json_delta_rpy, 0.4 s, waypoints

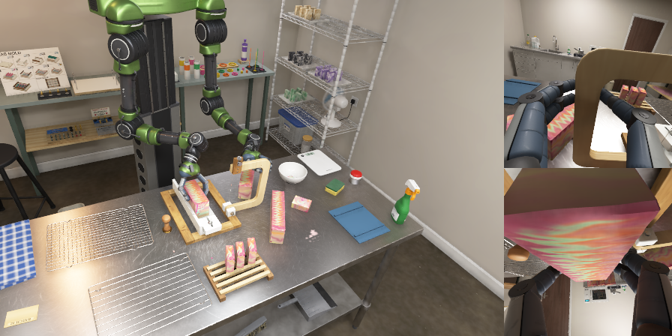R 463 -214 113, 59 -21 -78, 33 94 0, 58, tips 0 -38 145, 12 37 146, -12 37 146. L 621 46 210, 94 -33 0, -33 -94 7, 29, tips 0 23 145, 12 -24 146, -12 -24 146. Base. Camera 1330 -949 1078, -50 64 -58, 75 66 8

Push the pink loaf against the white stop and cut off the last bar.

{"right": {"position": {"x": 14.8, "y": -5.7, "z": 4.9}, "grip": 0.34, "thumb": {"thumb_x": 0.0, "thumb_y": 14.0, "thumb_z": -2.0}, "index": {"index_x": 0.0, "index_y": -11.7, "index_z": -1.8}, "middle": {"middle_x": 0.0, "middle_y": -10.7, "middle_z": -1.8}}, "left": {"position": {"x": -1.0, "y": 0.4, "z": 0.7}, "rotation": {"roll": -0.1, "pitch": 0.0, "yaw": 0.1}, "grip": 0.11, "thumb": {"thumb_x": 0.0, "thumb_y": -22.2, "thumb_z": -8.4}, "index": {"index_x": 0.0, "index_y": 20.7, "index_z": -7.6}, "middle": {"middle_x": 0.0, "middle_y": 19.4, "middle_z": -7.0}}}
